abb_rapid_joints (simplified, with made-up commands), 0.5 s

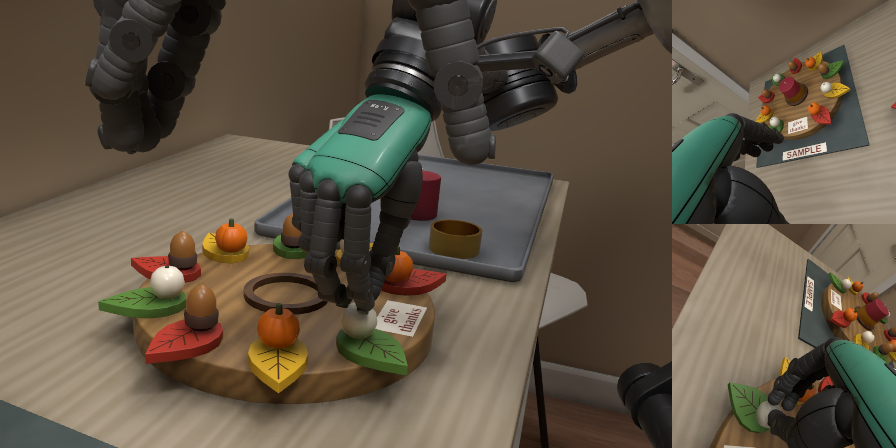R joints 59 30 -63 118 50 -73 19, 416 51 71, 0 1 -100, 55 83 0, 4, tips 16 39 123, 23 56 124, 6 59 124, -10 40 63, -21 40 57. L joints 58 78 -29 132 71 -87 47, 440 269 232, 0 0 -100, -100 0 0, 96, tips 15 12 123, 21 -106 124, 4 -106 125, -13 -107 122, -28 -104 102. Torso joints 234. Base. Camera 416 530 282, 4 -95 -32, -100 -7 6
T_ROB_R: MoveAbsJ [59.0,30.0,-63.3,117.7,50.3,-72.9,18.8], v10, fine, tool0;
T_ROB_R: g_MoveTo 3.5;
T_ROB_R: Set_thumb [15.5,38.8,122.7];
T_ROB_R: Set_index [23.3,55.8,124.3];
T_ROB_R: Set_middle [6.4,59.0,124.1];
T_ROB_R: Set_ring [-9.8,40.4,63.4];
T_ROB_R: Set_little [-20.9,40.0,57.1];
T_ROB_L: MoveAbsJ [58.2,77.9,-29.2,131.9,71.0,-86.6,46.9], v10, fine, tool0;
T_ROB_L: g_MoveTo 96.0;
T_ROB_L: Set_thumb [15.1,12.0,123.1];
T_ROB_L: Set_index [21.1,-105.7,124.2];
T_ROB_L: Set_middle [4.0,-106.2,125.3];
T_ROB_L: Set_ring [-12.5,-106.9,121.5];
T_ROB_L: Set_little [-28.1,-104.4,102.2];
Set_torso [234.3];
Set_base [0.0,0.0,0.0];

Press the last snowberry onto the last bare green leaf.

T_ROB_R: MoveAbsJ [58.0,30.2,-63.8,117.3,49.3,-71.8,18.4], v20, fine, tool0;
T_ROB_R: g_MoveTo 24.6;
T_ROB_R: Set_thumb [15.0,29.2,124.3];
T_ROB_R: Set_index [23.3,66.3,125.2];
T_ROB_R: Set_middle [6.4,66.4,125.1];
T_ROB_R: Set_ring [-9.8,40.4,65.4];
T_ROB_R: Set_little [-21.1,38.9,59.5];
